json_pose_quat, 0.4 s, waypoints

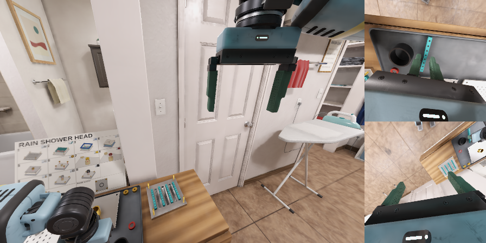R 419 -106 487, 0 0 -100, 0 100 0, 110. L 364 265 38, 0 -1 -100, -25 97 0, 23. Base. Camera 180 3 544, 93 3 -36, 3 -100 0
{"right": {"position": [0.419, -0.106, 0.487], "rotation": [0.001, 0.000, 1.000, 0.001], "gripper": 0.110}, "left": {"position": [0.364, 0.265, 0.038], "rotation": [0.002, 0.125, -0.992, 0.002], "gripper": 0.023}, "base": [0.000, 0.000, 0.000]}

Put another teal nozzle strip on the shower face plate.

{"left": {"position": [0.363, 0.265, 0.029], "rotation": [0.001, 0.125, -0.992, 0.002]}}
